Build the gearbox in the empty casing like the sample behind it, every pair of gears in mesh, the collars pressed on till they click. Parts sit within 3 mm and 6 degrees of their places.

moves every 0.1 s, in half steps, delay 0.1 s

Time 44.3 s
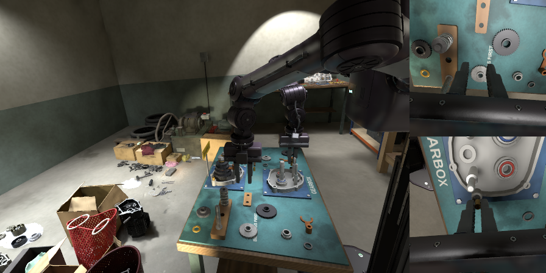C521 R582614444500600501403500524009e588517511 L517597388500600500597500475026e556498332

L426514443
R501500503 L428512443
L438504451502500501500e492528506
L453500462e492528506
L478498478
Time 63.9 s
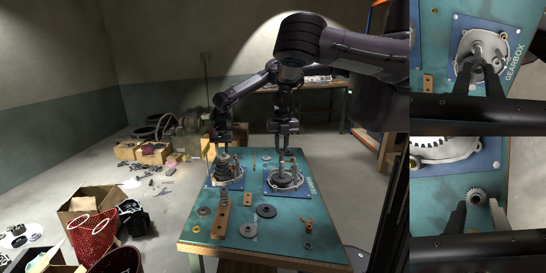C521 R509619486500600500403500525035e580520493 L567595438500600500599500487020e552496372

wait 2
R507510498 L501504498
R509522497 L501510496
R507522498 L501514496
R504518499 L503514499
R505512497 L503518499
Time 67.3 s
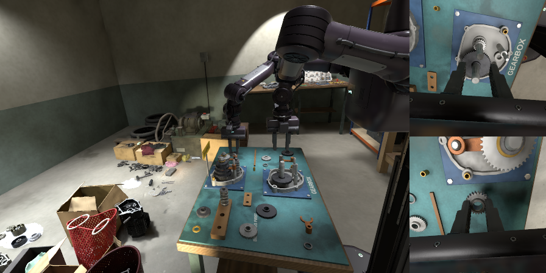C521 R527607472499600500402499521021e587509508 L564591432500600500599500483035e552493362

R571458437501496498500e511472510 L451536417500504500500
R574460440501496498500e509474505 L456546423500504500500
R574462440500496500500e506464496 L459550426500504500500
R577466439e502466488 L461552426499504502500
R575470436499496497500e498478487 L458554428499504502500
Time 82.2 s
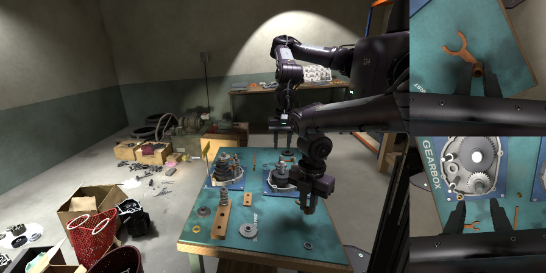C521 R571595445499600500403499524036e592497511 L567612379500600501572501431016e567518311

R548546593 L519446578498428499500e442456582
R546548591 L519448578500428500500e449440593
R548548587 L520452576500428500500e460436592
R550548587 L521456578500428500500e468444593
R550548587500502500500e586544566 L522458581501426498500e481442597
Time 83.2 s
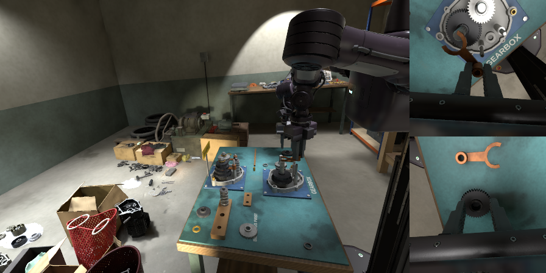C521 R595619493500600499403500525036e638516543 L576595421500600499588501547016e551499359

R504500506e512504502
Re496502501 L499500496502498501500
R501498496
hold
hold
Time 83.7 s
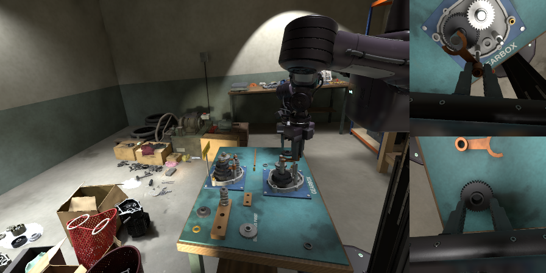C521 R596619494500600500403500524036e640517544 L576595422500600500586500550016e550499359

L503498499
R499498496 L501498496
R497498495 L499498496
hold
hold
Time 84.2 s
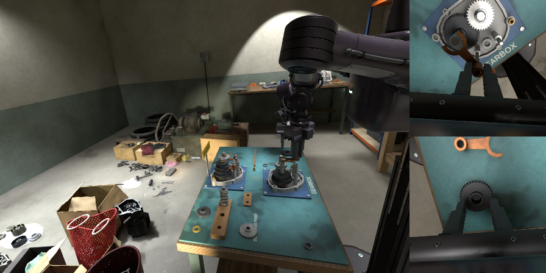C521 R595619494500600500403500524036e639517544 L576595422500600500587500550016e550499359

hold
R503510497 L503512497500502500500
R506520496 L501526496
R505522497e494518498 L501524496500502500500e497510503
R503518499e496518499 L501516496e498512506
R503512499e494512498 L503516499e496514505
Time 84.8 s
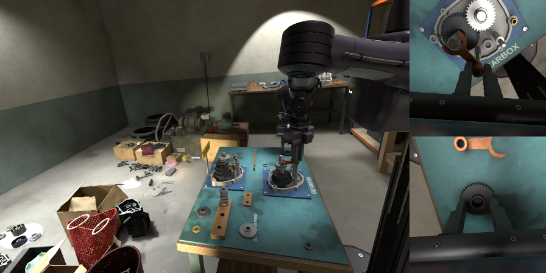C521 R596623494500600500403500525036e638520544 L576600422500600500587500549016e550502360

R501508498 L503520499
L501530498
L501538498
L503532497
L503522499
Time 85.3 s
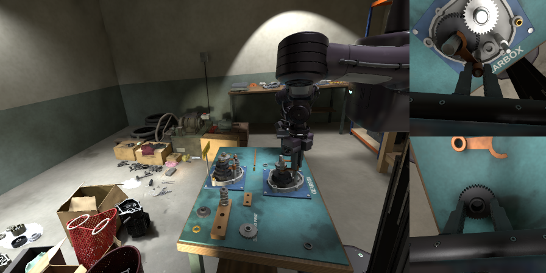C521 R596625494500600500403500525036e638521544 L576608422500600500587500549016e549507362

L501514498
L501508498
hold
hold
R501500498500500500479 L503502499500500500520
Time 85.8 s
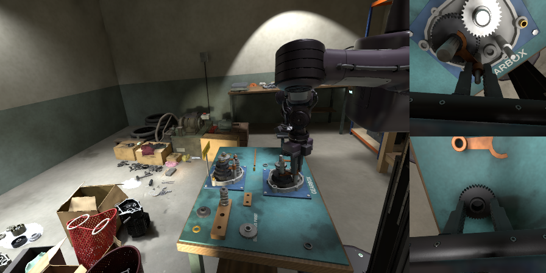C521 R596625494500600500403500525036e638521544 L576611422500600500587500549016e549509362

hold
hold
hold
hold
L501498496
R501490496 L501488496
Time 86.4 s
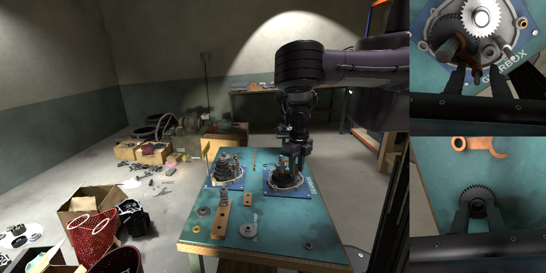C521 R596625494500600500403500525024e638521544 L576611422500600500587500549036e548509363

R501478492 L501472496
R495464484 L503448497500502500500
R486450470 L501424498500504500500e509450484
R478442451 L482424492500506500500
R471440434 L451442482500508500500e516448457
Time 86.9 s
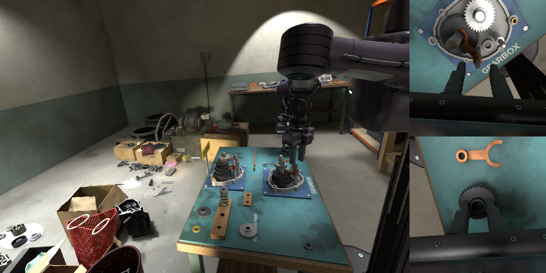C521 R593615487500600500403500525024e633518542 L575596422500600500589500546036e550500358

R464442421 L423462473500508500500e519452454
R462446416e399458455 L407480470500508500500e515472454
R462452414e401446441 L402490471500508500500e508490461
R462456414e409438431 L403496469500508500500e508496469
R463460412e420446424 L405498469499508502500
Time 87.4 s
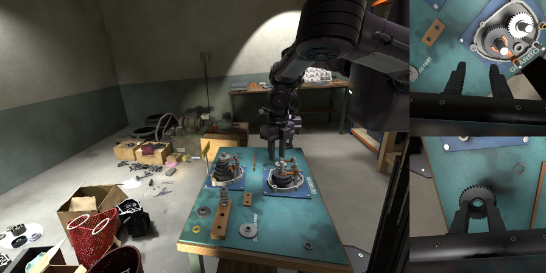C521 R582601465500600500403500525024e607505529 L550591414500600500592500539036e554492346

R462462410e428448418 L404500471499508502500
R460466409e435460416 L404504471500506500500e496516492
R458470409e443478416 L402510471500506500500
R458478409e449492418 L404514471499508502500
R460486409e452500413 L406514472501508503500
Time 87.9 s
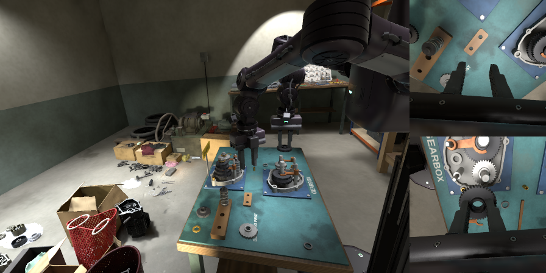C521 R570593440500600500403500525024e589496505 L522593406501600500595500533036e554495345

R466498417e461506420 L408518472501508503500
R473510434 L410526473499508502500
R482512458 L411532476499508502500
R494506486 L413540478499508502500e481554546
L422552481499508502500e481568553
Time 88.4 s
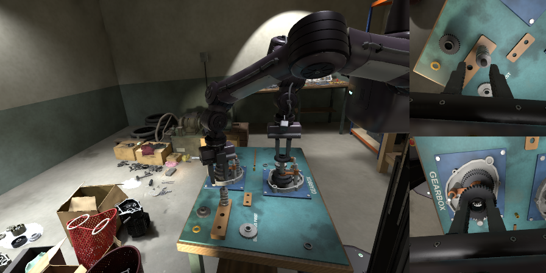C521 R564595424500600500403500525024e582498491 L496601398500600500597500525036e550503353

L434566483499508502500e485578558
L452570487499508502500e492580558
L477568493500506500500
L492548498499504502500
L502518501501502503500
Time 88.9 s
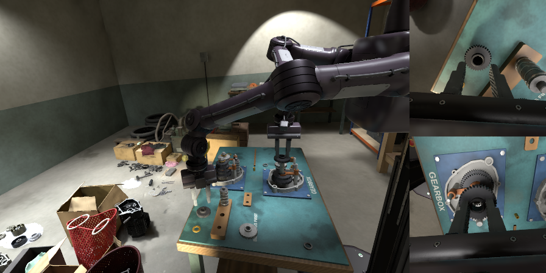C521 R564595425500600500403500525024e582498491 L484619395500600500598500519036e548520364

L506500500
hold
hold
hold
hold
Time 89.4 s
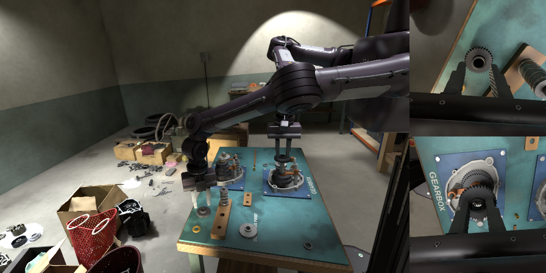C521 R564595425500600500403500525024e582498491 L484619395500600501598500519036e548520363

R503500503 L506498502
hold
R503498503 L506498502
hold
hold
R504504501500502500500 L506508500
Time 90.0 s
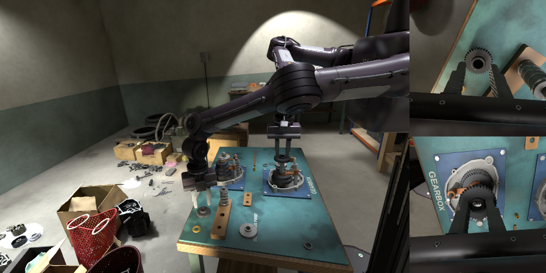C521 R564595425500600500403500525024e582498491 L484619395500600501598500519036e548520364

R504510501 L506520500
R504512501 L506522500
R504512501 L506518500
R504516501 L504512501
R502522501 L506508502
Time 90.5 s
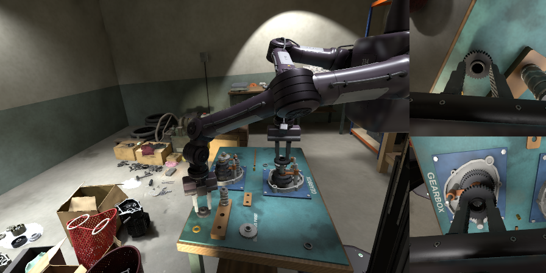C521 R564598425500600500403500525024e581500491 L485624395500600501598500519036e548524365

R502530501 L506502500
R504536501
R503532503
R502522501
R502514501
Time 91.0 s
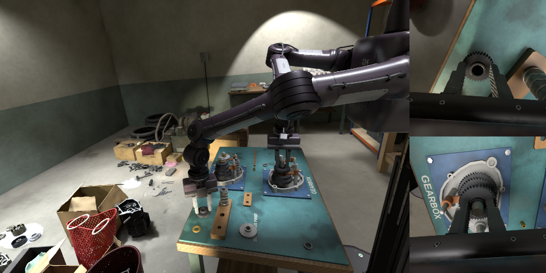C521 R564607425500600500403500525024e580506490 L485625395500600501598500519036e548524365

R504508501
hold
hold
R501498503
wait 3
R502500501500500500510 L504498501498500499479
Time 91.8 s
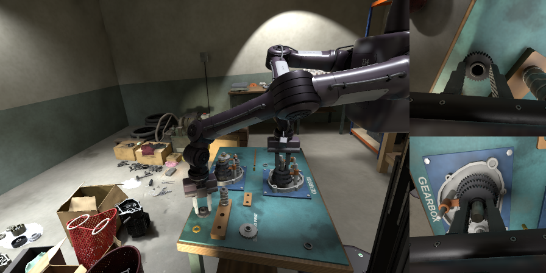C521 R564609425500600500403500525024e580506490 L485625395500600501598500519036e548524365

hold
hold
hold
hold
R504498501
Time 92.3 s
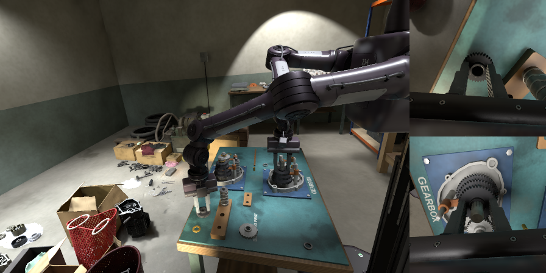C521 R564609425500600500403500525034e580507489 L484625395500600500598500519024e548524366

R504488501 L506490500
R504470501 L506478500
R504448501e509466505 L504460499502502501500
R504424501 L504442499500506500500
R513430517 L510424501500508500500
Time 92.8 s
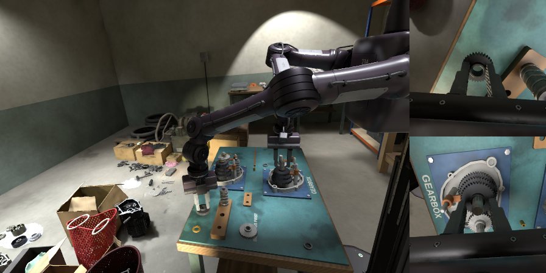C521 R564601425500600500403500525034e582500491 L484619395500600500598500517024e548519363

R533464548 L520412504500508500500
R546500574 L539418515500510500500
R553524584e534508572 L567436526500510500500
R555536583 L584454531500508500500
R554540580 L593466532500508500500
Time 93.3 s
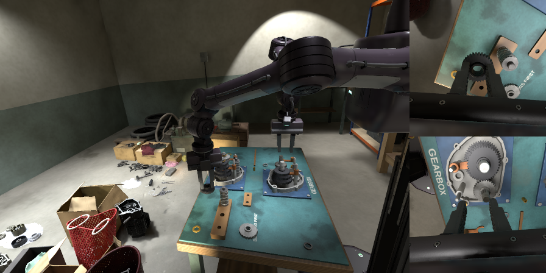C521 R574597441500600500403500525034e590499509 L495600399499600500600501509024e550505351

R552544580 L595474533499510497500
R552546580 L594478535499510497500
R550548579502498501500e552522559 L593484536500508500500e505486491
R549550577e559526557 L595486537500508500500e504478499
R542548566e563548558 L596486535501508498500e505472510
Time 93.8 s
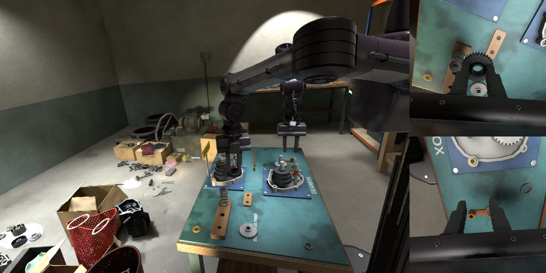C521 R587610463500600500403500524034e605506528 L520594409499600500600501500024e552500345

R534546551e554554547 L596490533501510498500e503480516
R521534532e536538526 L595494533500510500500e499492516
R509516511 L593496532500508500500e497498522
L595498533501508498500e495500528
L595500533501510498500e499486542
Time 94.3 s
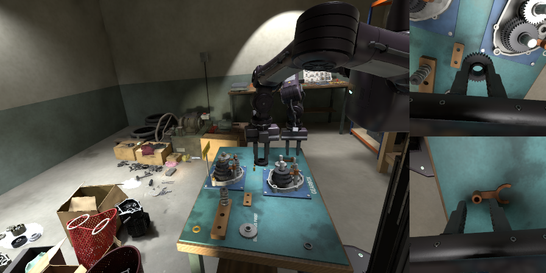C521 R594619473500600500403500525034e614515535 L546592419499600500600501492024e552497350

L585506530500510500500e502480547
L568514524500508500500e499494542
L544512514501506498500e498504527
L520506504
hold
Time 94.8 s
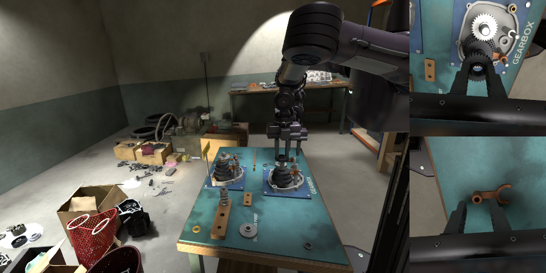C521 R594619473500600500403500525034e614515535 L564595425500600500599500484024e552495359

hold
hold
hold
hold
R501498496 L499498497
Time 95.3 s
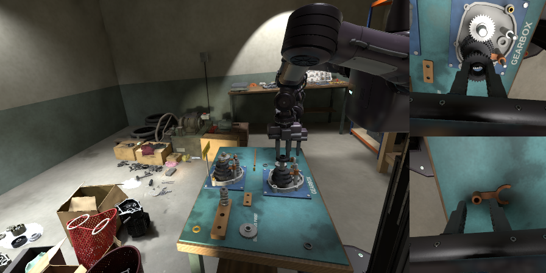C521 R594619473500600500403500524034e614515535 L564595425500600500599500484024e552495359

L499498496
R501498496
hold
hold
R503512497500500500494 L502504501
R503524497 L502510501
